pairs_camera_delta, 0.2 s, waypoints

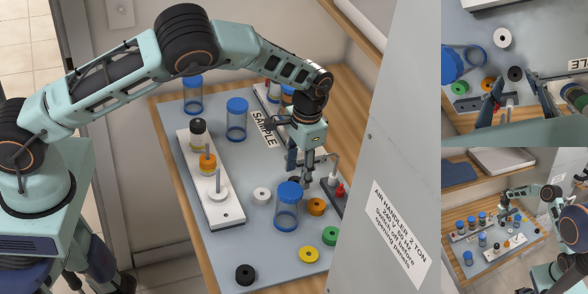R 188 64 1288, -1 73 68, -38 -63 67, 58. Base. Camera 989, 1 -73 -68

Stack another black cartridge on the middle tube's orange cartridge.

position x=+0 y=-1 z=+0 rotation rx=+0.0 ry=+0.3 rz=-0.2 | base forward=+0 left=+0 turn_left=+0.0
